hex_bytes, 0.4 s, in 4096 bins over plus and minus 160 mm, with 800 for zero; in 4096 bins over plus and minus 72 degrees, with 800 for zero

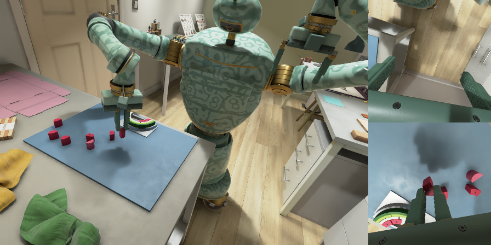R -150 374 498, -5 100 -3, -88 -6 -48, 14. L 355 141 545, 0 100 0, 94 0 -34, 110. Base. Camera 1218, 8 55 83, 99 -15 0

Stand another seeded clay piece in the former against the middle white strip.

49A53279F73D83C60AE54800800800800800800000800800800
